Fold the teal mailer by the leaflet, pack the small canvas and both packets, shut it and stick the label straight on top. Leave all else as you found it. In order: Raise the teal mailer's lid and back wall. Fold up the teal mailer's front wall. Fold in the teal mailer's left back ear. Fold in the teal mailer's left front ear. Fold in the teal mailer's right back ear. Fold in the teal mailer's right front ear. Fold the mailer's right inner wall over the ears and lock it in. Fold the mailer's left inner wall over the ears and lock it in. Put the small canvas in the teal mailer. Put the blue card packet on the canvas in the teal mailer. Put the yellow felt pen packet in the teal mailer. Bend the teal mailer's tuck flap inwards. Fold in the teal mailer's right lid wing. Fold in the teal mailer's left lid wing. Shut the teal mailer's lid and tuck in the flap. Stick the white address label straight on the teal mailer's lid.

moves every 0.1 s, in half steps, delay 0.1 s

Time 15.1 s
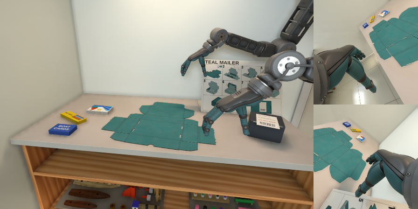C521 R552550488501600500401501511096t515488623i521606624m504606625r487607622e664516494 L553567366500600499599500489096t515512623i521394624m504394625r487393622e662516332

hold
R500494500 L500494500
R500482500e500482500 L500482500e500482500
R500470500e500468500 L500470500e500468500
R499468502e500464500 L498468499e500464500
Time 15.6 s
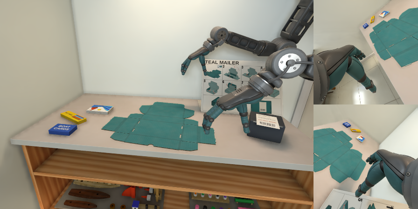C521 R552547487501600500401501511096t515488623i521606624m504606625r487607622e664515494 L553564366500600500599500489096t515512623i521394624m504394625r487393622e662515332

R500482500e500478500 L500482500e500478500
hold
hold
hold
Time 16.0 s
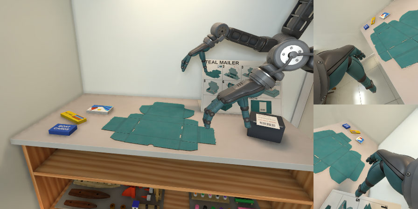C521 R552544487501600500401501511096t515488623i521606624m504606625r487607622e664509494 L553561366500600499599500489096t515512623i521394624m504394625r487393622e662510332

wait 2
B502500504
B506500510
B511500518
B515500525
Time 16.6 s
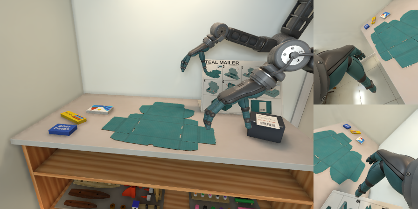C521 R551544486501600500400501510096t515488623i521606624m504606625r487607622e663510494 L553561365500600499600500491096t515512623i521394624m504394625r487393622e662510331

B520499533
B524498539
B529498545
B534497551
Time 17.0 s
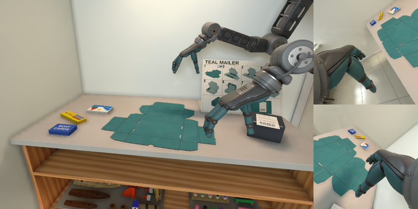C521 R537544475501600501400501501096t515488623i521606624m504606625r487607622e648510493 L550561354500600500600500499096t515512623i521394624m504394625r487393622e662510331

B539494558
B543492563
B547490568
B551486572
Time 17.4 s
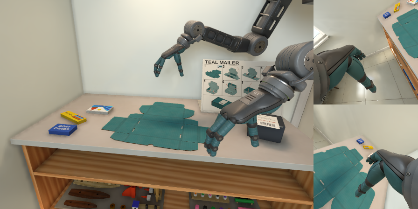C521 R513544453501600501401501485096t515488623i521606624m504606625r487607622e620510489 L546561337500600500599500516096t515512623i521394624m504394625r487393622e660510331

B555481576
B557477580
B559473583
B560469585
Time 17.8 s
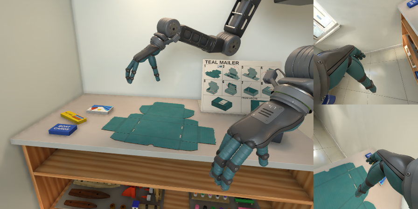C521 R485544423501600501407501464096t515488623i521606624m504606625r487607622e582510481 L543561316500600500593500537096t515512623i521394624m504394625r487393622e655510336

B560464587
B558458588
B556454588
B554451588
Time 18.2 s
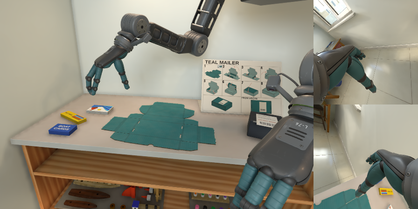C521 R461544388500600501419501442096t515488623i521606624m504606625r487607622e539510469 L543561299500600499581500559096t515512623i521394624m504394625r487393622e647510347

B550449588
B545447587
B540446584
B535446581
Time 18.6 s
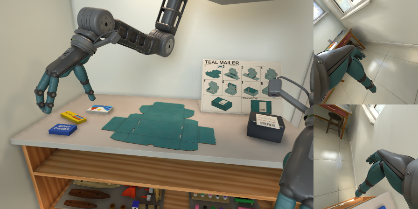C521 R444544355500600501436501423096t515488623i521606624m504606625r487607622e500510453 L546561290500600500564500577096t515512623i521394624m504394625r487393622e635510362

B530447579
B525449575
B520451571
B516455566
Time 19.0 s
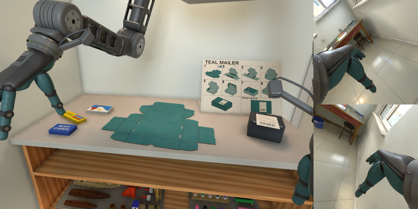C521 R438544330500600501456501410096t515488623i521606624m504606625r487607622e471510437 L553561289500600500544500590096t515512623i521394624m504394625r487393622e623510380

B513459562
B509463556
B506467550
B505472543
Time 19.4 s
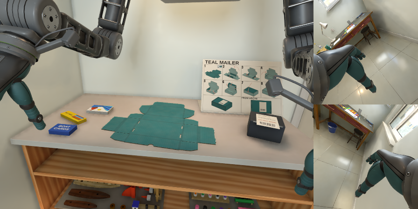C521 R440544312500600501472501404096t515488623i521606624m504606625r487607622e452510424 L560561293500600499527500596096t515512623i521394624m504394625r487393622e612510395

B503477537
B502482530
B501486523
B500490516
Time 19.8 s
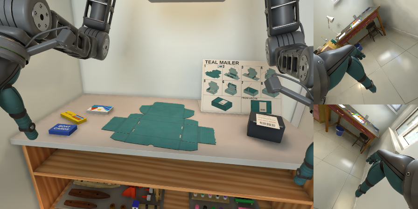C521 R444544304500600501483501401096t515488623i521606624m504606625r487607622e443510416 L565561298500600500516500599096t515512623i521394624m504394625r487393622e606510405

B500495508
hold
hold
hold
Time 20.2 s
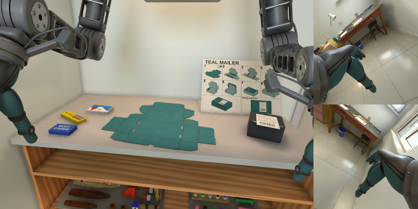C521 R445544302500600501486501401096t515488623i521606624m504606625r487607622e441510414 L566561300500600500513500599096t515512623i521394624m504394625r487393622e604510408

hold
hold
hold
hold
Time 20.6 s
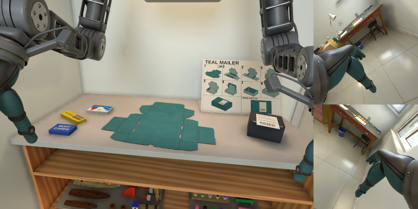C521 R445544302500600501486501401096t515488623i521606624m504606625r487607622e441510414 L566561300501600500513500599096t515512623i521394624m504394625r487393622e604510408

R505516515502488504500 L498508514503512497500
R513532530506476508500 L496518529504524493500
R519542546509466511500 L494524543505532491500
R520542553508460512500 L492524549506536490500
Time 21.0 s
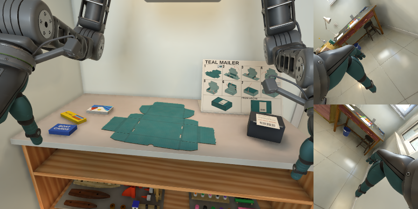C521 R447548306496600503497503400096t515488623i521606624m504606625r487607622e439510417 L566563304504600501524498597096t515512623i521394624m504394625r487393622e607510408

R521540561508456512500 L492522554506542490500
R524540572509452511500 L493522566508546488500
R528538580511448509500 L494522577508550488500
R528536589511446509500 L491520583506552490500
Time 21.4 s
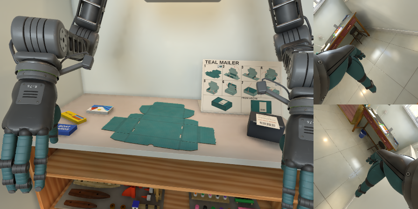C521 R451556320485599506529510405096t515488623i521606624m504606625r487607622e432509425 L565568316513599503552490585096t515512623i521394624m504394625r487393622e616506411

R530536599511444509500 L492520591508556491500
R531536610510440506500 L492518597509558492500
R532534618510440504500 L493518605511560494500
R531532626510440501500 L492518612510560495500
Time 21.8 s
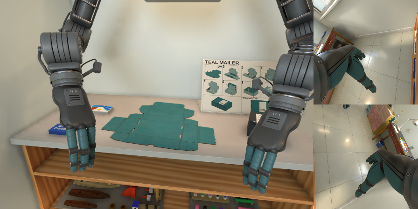C521 R457563341477597505565519426096t515488623i521606624m504606625r487607622e422504436 L563571335521598502580482557096t515512623i521394624m504394625r487393622e628500413

R531530634510440498500e448458556 L492518621510562498500
R530530641510440495500e451452553 L491516625510562501500
R531530647509442492500e451446550 L491516631510560504500
R530528651509444489500e452442543 L489514634510560506500
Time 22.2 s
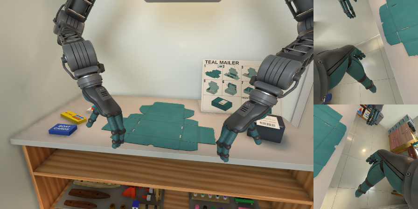C521 R464570369477597501590522462096t515488623i521606624m504606625r487607622e410495448 L561575360523597498596478515096t515512623i521394624m504394625r487393622e638492414

R527526654509446487500e454444537 L489514637512558508500
R524524654508450485500e459444531 L489512637512556511500
R521524652507454483500e465448525 L489512637512554513500
R518522649507456483500e472454520 L489512634512552513500
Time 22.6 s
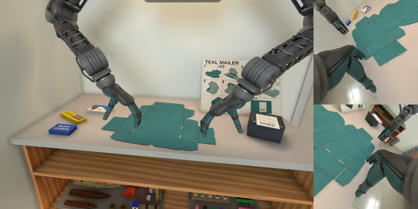C521 R470575401487599500599513499096t515488623i521606624m504606625r487607622e401483456 L559578389515599497595484473096t515512623i521394624m504394625r487393622e644486416

R516522645506460481500 L486512628512548516500
R513520639506466481500 L484510627512544516500
R510518631506470481500 L482508620511540518500
R508516621506472481500 L480508613511536518500
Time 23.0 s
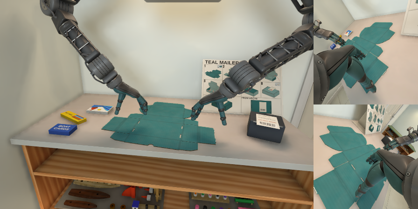C521 R473579431500600502597500526096t515488623i521606624m504606625r487607622e396475460 L556580416504600502581498442096t515512623i521394624m504394625r487393622e644485418

R507514610505476483500 L477508602511532518500
R505512597503480484500 L475506595512528516500e479520521
R503510585505484486500 L471504584511524515500
R502508571505486488500 L472504571508518512500
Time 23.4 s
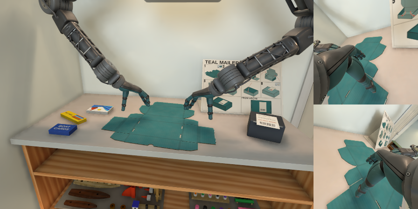C521 R475582454512599506590487541096t515488623i521606624m504606625r487607622e395471462 L550582438493599511566512426096t515512623i521394624m504394625r487393622e641488421

R501504541 L481502539503510508500
hold
hold
hold
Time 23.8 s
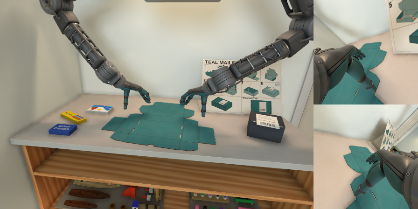C521 R475582461515598508588483545096t515488623i521606624m504606625r487607622e395471463 L547582445489599513560517422096t515512623i521394624m504394625r487393622e638491424

hold
R499512502 L501514498
R497526503 L500530497
R495536506 L500542497
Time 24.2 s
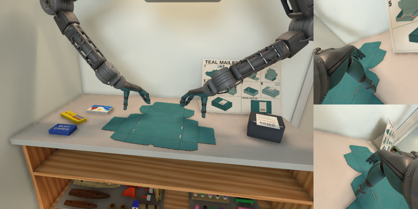C521 R475584462515598508588483545096t515488623i521606624m504606625r487607622e395471463 L547584445489599513560517422096t515512623i521394624m504394625r487393622e638491424

R492540506 L500544497
R492536506e519520512 L501540498
R495530506 L500534500
L500520500
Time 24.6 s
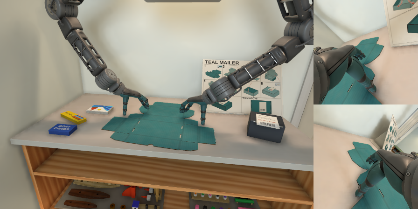C521 R474592463515598508588483545096t515488623i521606624m504606625r487607622e399476464 L547592444489599514560517422096t515512623i521394624m504394625r487393622e634494423

R498506499
R498502499
hold
L500504497t500499500
R504500493 L494504495
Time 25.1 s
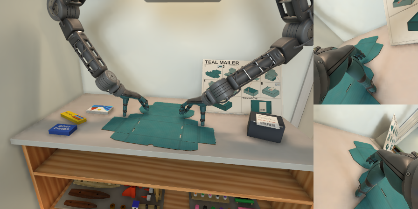C521 R474593463515599508588483545096t515488623i521606624m504606625r487607622e400477465 L547593445490599513560516422096t515513623i521394624m504394625r487393622e633495424

R508498488 L488502492
R510496482 L485500487t499497501
R510496480 L482500481t497497501
R506496476 L486500477502502501500t496497501
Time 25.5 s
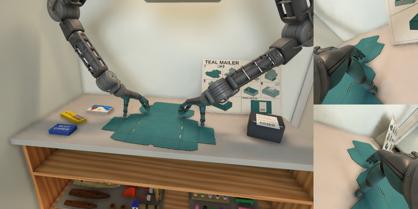C521 R475593461515599508588483545096t516488623i521606624m504606625r487607622e400478464 L545593444490599513560516422096t518514622i521394624m504394625r487393622e632496423

R501498472 L494500471t495497501
R499500465498502499500 L497500460502502501500t495498500
R500500457 L498502451502502501500t495500500
R498500453500502500500 L498502445502504501500t496502499
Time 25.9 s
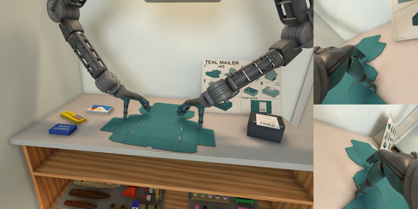C521 R476592456515598508588483545096t515488623i521606624m504606625r487607622e401479463 L544593438490599513560517422096t516509624i521394624m504394625r487393622e631497421

R500500449 L498502442
R500500452500502500500 L498502442t497503499
R500500455 L500502449500502500500t498504498
R500500463500502500500 L499502456
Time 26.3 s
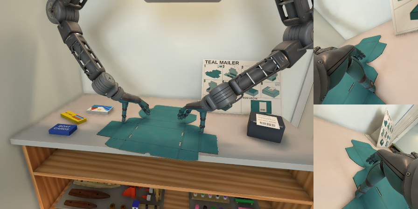C521 R476592446515599508588483544096t515488623i521606624m504606625r487607622e401481460 L543593428490599514559517421096t514510624i521394624m504394625r487393622e630499416

R500500470 L499502465
R500500484 L500500479t499502499
L501500493500502500500
R500500500 L500500500t500501500
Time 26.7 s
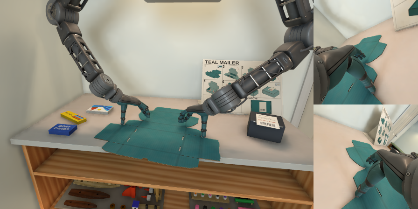C521 R476592439516599508589483543096t515488623i521606624m504606625r487607622e401483458 L543593420490599514558517420096t513513622i521394624m504394625r487393622e628499412

hold
hold
Lt501500500
R499498502
R499488502 L503492503t501499501
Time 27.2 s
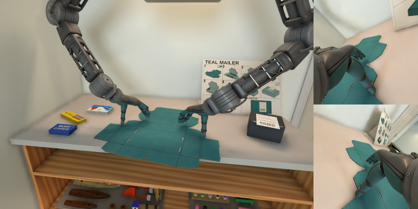C521 R476592439516599508589483543096t515488623i521606624m504606625r487607622e401483458 L543593420490599514557517420096t513514622i521394624m504394625r487393622e628500412

R499478504 L506482505t501499501
R496472507 L507476504t501499501
R494472510 L503476500t501500500
R493482508e500486521 L500486500
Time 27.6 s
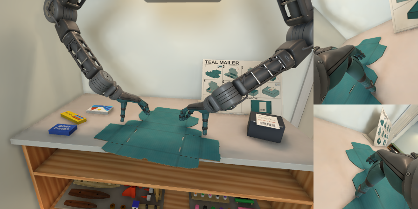C521 R475588440516599507589483543096t515488623i521606624m504606625r487607622e399480458 L544590421490599514557517420096t514512623i521394624m504394625r487393622e630498412

R499492504e520500541
Re533508550
Re539510550
Re544510552
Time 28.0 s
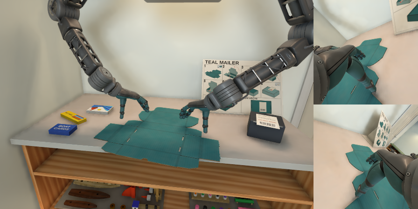C521 R475586441516598508589483543096t515488623i521606624m504606625r487607622e401479465 L544588421490599514557517420096t515513623i521394624m504394625r487393622e631497412

Re550512552
R500502500e553512552
Re558512549
Re563512547
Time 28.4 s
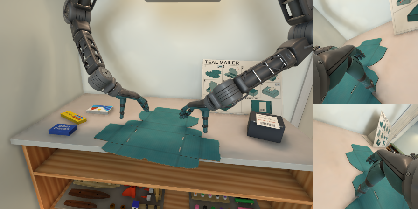C521 R475586441516598508589482543096t515488623i521606624m504606625r487607622e411481476 L544588421490599514557517420096t515513623i521394624m504394625r487393622e631497412

R500500500e568512544
Re573512541
Re577512536
Re580512530
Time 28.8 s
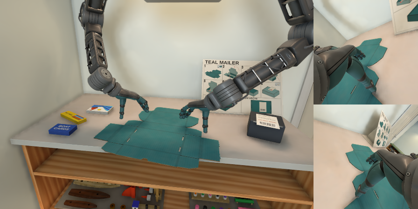C521 R475586441516598508589482543096t515488623i521606624m504606625r487607622e425483485 L544588421490599514557517420096t515513623i521394624m504394625r487393622e631497412

R500500500e581512526
R492496512500506500500e568498528 L492496491500496500500t500498501i500501501m500501500r500502500
R475492537500518500500e542468540 L476490473501490498500
R459490565502532501500e523444550 L457488455502482494500r500501500
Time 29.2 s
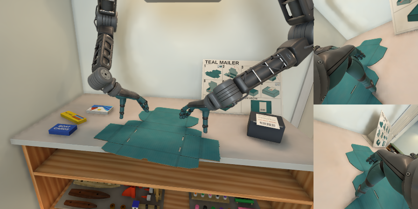C521 R474586442516598507589482541096t515488623i521606624m504606625r487607622e441485491 L544588420490599514558517420096t515512623i521395624m504394625r487394622e631498412

R450492578500544500500e523434552 L444492445504476493500
R450496578500550500500e544442547 L444496440502474491500
R447500579499552502500e599464533 L445498438502472491500
R447502584499554502500e627488513 L442500436504472490500
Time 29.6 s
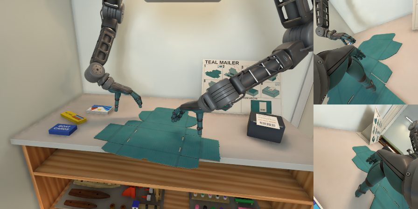C521 R465584456518598503597482514096t515488623i521606624m504606625r487607622e448473501 L533586410493599515571516431096t515510624i521396624m504395625r488395622e625501410

R450502590500556500500e606496500 L442502436504472490500
R450502587502556501500e561498498 L436504430504468490500
R450502578502552501500 L427508422504464490500
R467502553500536500500 L424512417502464489500
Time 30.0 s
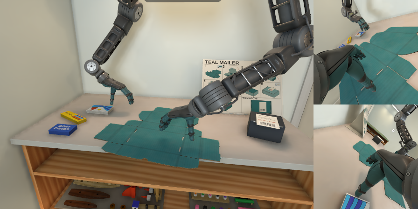C521 R454584474517598496595482475096t515488623i521606624m504606625r487607622e468471503 L521587396496599516585512448096t515510624i521396624m504395625r488395622e615506407

R486502522500516500500 L422514416502464489500
L431514424504466490500
L445512436502472491500
R500500500 L465508461501482493500
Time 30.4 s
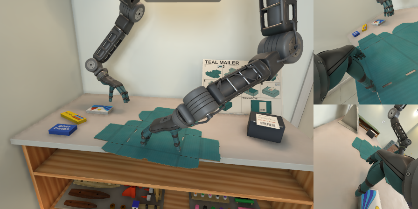C521 R450584481516598493590482460096t515488623i521606624m504606625r487607622e469471502 L506590379500598519596506472096t515510624i521396624m504395625r488395622e599511401

L485504484500492497500
hold
hold
hold
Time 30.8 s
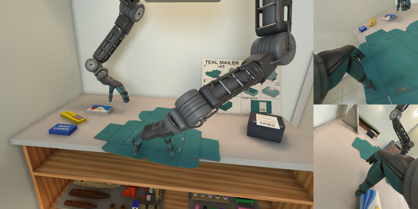C521 R450584481516598493590482460096t515488623i521606624m504606625r487607622e469471503 L501591374501598520598503480096t515510624i521396624m504395625r488395622e594511399

Rt509505502i500504498m500501500
Rt539530500i501512494m500511498r500505499
Rt558560485i504528483m500526493r498515494
Rt549584465i505536474m500535486r497524488
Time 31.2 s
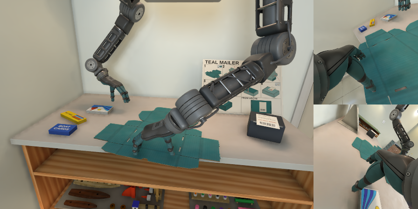C521 R450584481516598493590482460094t540503625i521610622m504613625r487610621e469471503 L501591374501598519598503480096t515510624i521396624m504395625r488395622e594511400

Rt508588452i505529476m500530483r496526484
Rt484561463i503514486m501518487
Rt478530483i501504495m501512489r498510492
Ri500502497r499508491
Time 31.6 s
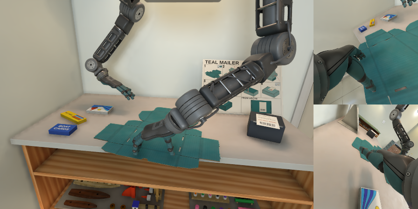C521 R450584481516598493590482460035t570594579i526641600m504647608r484636606e469471503 L501591374501598519598503480096t515510624i521396624m504395625r488395622e594511400

Rt493503500m500504496
R501514498498500499500e486506498 L502510501
R503532500497500495500e466516494 L502522501
R506550500495502490500t499501499r500501500e458534484 L502526501
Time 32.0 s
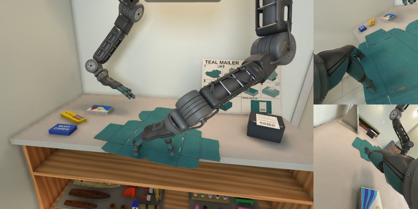C521 R450586481517598492590482460029t556603576i526641601m505653602r483644597e468471502 L502592375501598519598503480096t515510624i521396624m504395625r488395622e594511400

R507560498496502489500 L500520500
R515562495496504489500 L502514501
R522558490495506490500 L502512501
R537546482497510492500 Lt500501500
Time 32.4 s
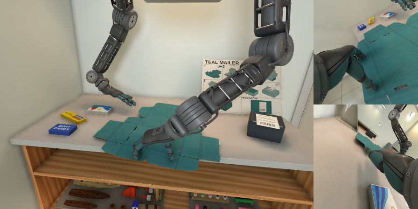C521 R452597480523597489588474459028t555604575i526641601m505653602r482645597e460480497 L502596375501598519598503480096t515510624i521396624m504394625r488395622e593512400

R555532471497514495500 L500506500m500501500
R571518461498520496500
R579510455498526499500e541490504
R582504449500528500500e529478515 Lm499501501
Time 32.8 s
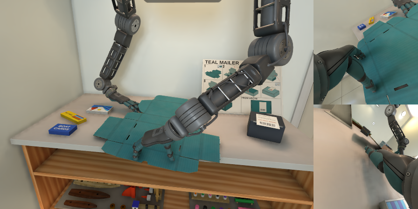C521 R464604473526595483580469449028t555604575i526641601m505653602r482645598e464487492 L501597375501598519598503480096t515511623i521396624m505395625r488395622e592512399

R582500449500528500500e522474517
R575498448500526500500e519480514
R564498455500522500500e515484510
R542498470500516500500e510490506 L501496498m499501500
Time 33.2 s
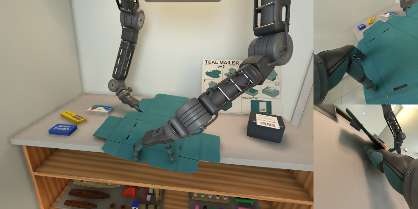C521 R481605462522595479569469435028t555604575i526641601m505654602r482645598e470482495 L502597375501598519598503480096t515511623i521396624m504395626r488395622e592511399

R519498487 L501488498
L501478498
L499470502m501500500
L500470518508506499500
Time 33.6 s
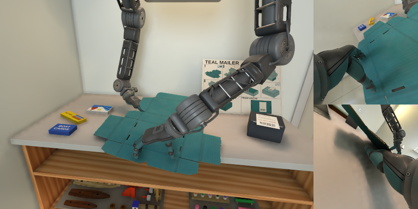C521 R484605459521595478566470431028t555604575i526641601m505654602r482645598e471481496 L502593374501598519598503479096t515511623i521396624m503396626r488395622e593511399

L503474542518514497500
L500476564530522497500
L499478579539530495500
L501486578541530496500
